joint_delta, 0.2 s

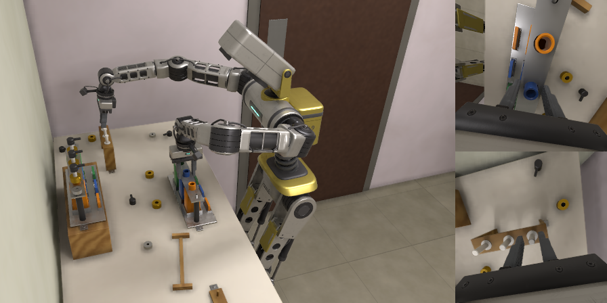R joints 98 35 -110 36 -73 76 -2, 627 -401 997, 17 0 -98, 1 -100 0, 30. L joints 109 15 -113 105 105 -69 -6, 377 14 972, 0 -1 -100, 100 0 0, 43. Torso joints 437. Base. Camera 706 1324 1983, -29 -78 -56, -94 33 3

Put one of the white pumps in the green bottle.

R485502501505498483502500 L500501501501500501500488
